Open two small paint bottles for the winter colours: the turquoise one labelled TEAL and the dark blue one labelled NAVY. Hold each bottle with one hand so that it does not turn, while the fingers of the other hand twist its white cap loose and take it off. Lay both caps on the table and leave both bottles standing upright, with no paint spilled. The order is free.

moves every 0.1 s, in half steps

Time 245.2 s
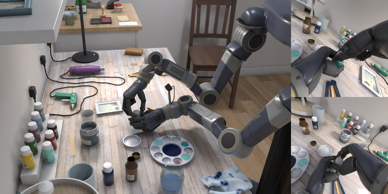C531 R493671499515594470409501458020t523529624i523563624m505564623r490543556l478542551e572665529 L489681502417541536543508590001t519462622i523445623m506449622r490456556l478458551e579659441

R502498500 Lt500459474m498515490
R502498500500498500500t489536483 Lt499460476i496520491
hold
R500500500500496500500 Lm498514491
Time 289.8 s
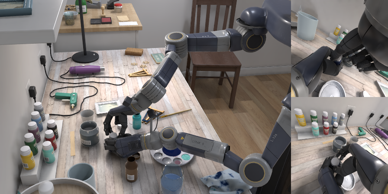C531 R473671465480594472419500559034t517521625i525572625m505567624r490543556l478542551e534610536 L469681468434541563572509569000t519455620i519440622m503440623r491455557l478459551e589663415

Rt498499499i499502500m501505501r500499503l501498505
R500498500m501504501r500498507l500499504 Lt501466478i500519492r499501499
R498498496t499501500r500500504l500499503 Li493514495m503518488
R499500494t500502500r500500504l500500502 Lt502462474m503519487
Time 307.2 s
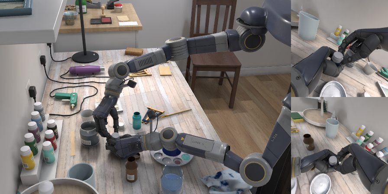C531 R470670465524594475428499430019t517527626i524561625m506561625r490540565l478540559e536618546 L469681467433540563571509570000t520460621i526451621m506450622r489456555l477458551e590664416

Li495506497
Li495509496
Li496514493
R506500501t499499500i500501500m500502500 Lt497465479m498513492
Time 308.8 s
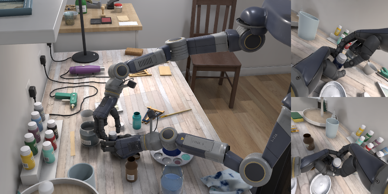C531 R470670465524594475428500430043t515517625i524575625m506576625r490540566l478539559e536618546 L469681468433540563571509570044t516481624i522418625m506425625r490459564l478460556e589664415

R504498498500512500500i500501500 Li501506500r500500502
R506498497502526500500 Li501507500l501500502
R506498497502534500500 Li501505500r500500501
R506498497500538500500
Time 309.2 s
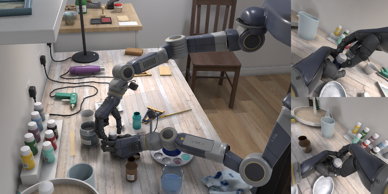C531 R470670465520594472418500443043t515517625i524575625m506576625r490540566l478539559e536617550 L469681468433540563571509570040t516481624i523425625m506426625r490459566l479460559e589664415

R506498497500538500500i500502500 Li501502500
R506498497500538500500e495466508 L502498498
R506498497500538500500 L500498498
R506500499500538500500 L500496498
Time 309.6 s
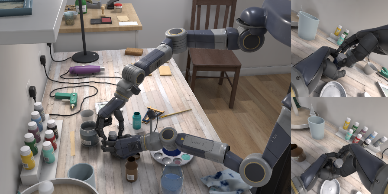C531 R471670464512594468406500465044t515517625i524576625m506576625r490540566l478539559e536610553 L469681467433540563571509570040t516481624i524426625m506426625r490459566l479460559e589664415

R506498501500538500500 L500496498
R504498500500538500500 Li500499500
R504498500500538500500 L500498496498502500500
R504498498498538500500
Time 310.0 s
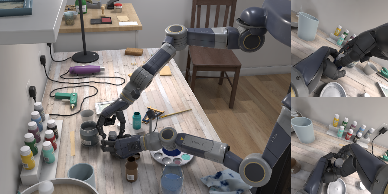C531 R471670464501594466400500496044t515517625i524577625m506576625r490540566l478539559e535607551 L468681467434540563571509569040t516481624i524426625m506426625r490459566l479460559e589663415

R504500498500536500500e495494471 L500498498500500500500
R506500501500536500500 L502498500
R506498501500538500500
R504500498500538500500
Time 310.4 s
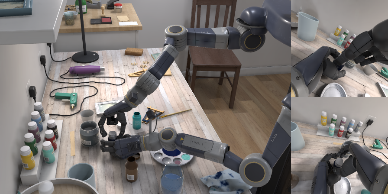C531 R471670464492594467403500524044t515517625i524577625m506576625r490540566l478539559e534606545 L468681467434540563572509569040t516481624i524426625m506426625r490459566l479460559e589663415

R504500498500538500500e496496457
R504498498500538500500
R504498498500536500500
R504498498500536500500
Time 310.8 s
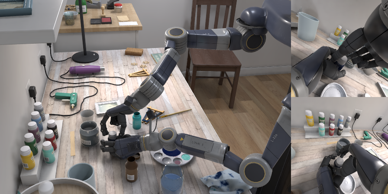C531 R471670464483594470412500548044t515517625i524577625m506576625r490540566l478539559e534606536 L468681467434540563571509569040t516481624i524426625m506426625r490459566l479460559e589663415

R504498500500526500500
R504500500
hold
hold
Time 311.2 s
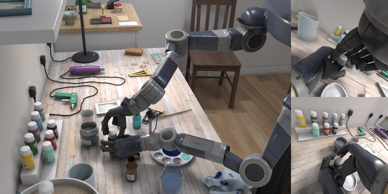C531 R472671464479594472420500560044t515517625i524577625m506576625r490540566l478539559e534607533 L468681467434540563571509569040t516481624i524426625m506426625r490459566l479460559e589663415

R503500506t500501500i500499500m500499500 L506498505
R505500513502500500500t500505500i500496500m500496500 L507498509t499496500i499504500m500503500
R503500510t500513500i500488500m500488500 L507500507i499505500m500504500
Ri500488500m500488500 Lt500496500i500505500m500504500
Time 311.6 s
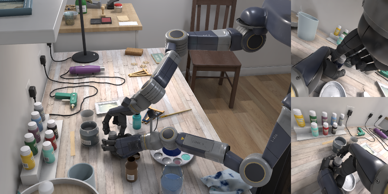C531 R472671465479594473420500560034t515522625i524572625m506572625r490540566l478539559e534607534 L469681468434540563572509569034t515478624i523429625m506428625r490459566l479460559e589664415

Rt500505500i500495500m500495500 Lt500496500i500505500m500504500
Rt501516495i499495498m500494497r500500499l501500499 Li500505500m500504500
Rt504537484i497485494m499485492r500500497l501500498 Lt500496500i500505500m500504500
Rt507551469i496475489m499475486l501500497 Lt500496500i500505500m500504500
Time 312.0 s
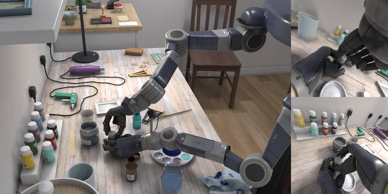C531 R472671465479594473420500560024t515528624i524568625m506567625r490540565l479539559e534607534 L469681468434540563571509569026t515474624i524434625m506432625r490459566l479460559e589664415

Ri496473489r500500497 Lt500496500i500505500m500504500
Rt507548470i497470488m502473486r500500497l501500498 Lt500496500i500505500m500504500
Rt506546472i499468487m507476489l501500498 Lt500496500i500500499m500505500
Ri499467486m506476488r500500497l500500498 Lt501491497i499506498m500504498
